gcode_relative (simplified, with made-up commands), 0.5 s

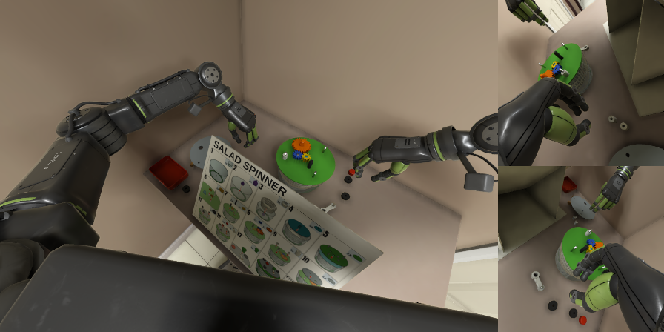R 385 -262 193, 0 1 -100, 36 93 0, 21, tips 15 29 125, 24 65 126, 7 65 125, -10 40 66, -21 40 59. L 501 95 133, 1 0 -100, 29 96 0, 14, tips 16 -35 122, 23 -64 125, 6 -64 124, -10 -40 65, -21 -39 59. Base. Head 9 56. Camera 93 9 604, 55 8 -83, 15 -99 0

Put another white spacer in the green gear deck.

T1 G91 G1 X0.0 Y0.0 Z0.0 A0.0 B0.0 C0.0 S21.5
T2 G91 G1 X-12.7 Y-4.2 Z-49.1 A0.0 B0.1 C-13.7 S26.8
